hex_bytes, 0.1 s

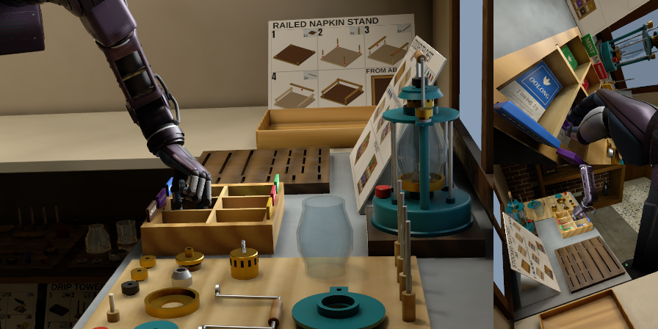R -126 410 1327, -21 91 -36, 96 12 -26, 7, tips 13 29 104, 19 48 105, 5 49 105, -8 34 55, -18 33 50. Base. Camera 1263, -1 24 97, 100 6 0

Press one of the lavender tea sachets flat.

80D8057FC7F7804806E73800800800800800800800800800800800800800800800800800800
